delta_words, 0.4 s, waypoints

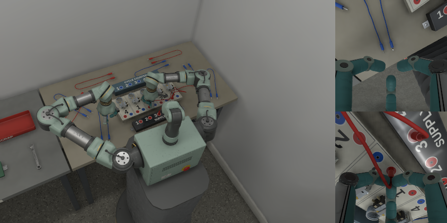R 56 1482 1087, -1 100 0, -64 -1 -76, 3, tips 0 -11 130, 9 5 130, -6 4 129. L -172 1352 880, 0 100 0, 90 0 44, 23, tips 0 20 132, 17 -10 132, -17 -10 132. Base. Camera 1540, 9 81 57, 99 -11 0

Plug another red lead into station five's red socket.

R right 1 down 16 near 1 tipaway 0 close 3t500510494i486492490m511493491 L left 1 down 1 away 1 tipaway 0 open 1t500500500i500500500m500500500 B500500500
